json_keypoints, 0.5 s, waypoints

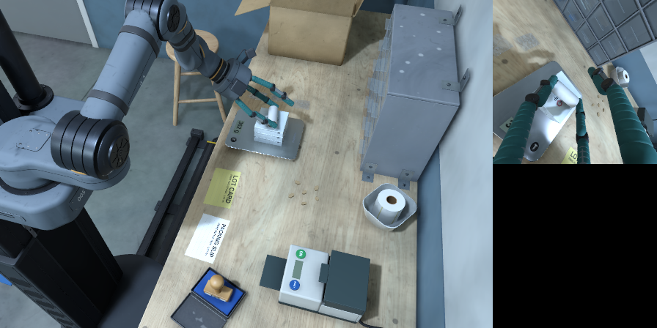R 470 456 118, 77 14 -62, 61 10 79, 74. Camera 604 -376 928, -17 60 -78, 96 26 0
{"arm": {"points": [377.4, 439.6, 191.9, 441.8, 451.1, 80.8, 499.1, 460.6, 154.7]}}

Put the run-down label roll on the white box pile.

{"arm": {"points": [377.4, 439.0, 190.7, 435.9, 450.0, 72.1, 504.6, 462.0, 161.0]}}
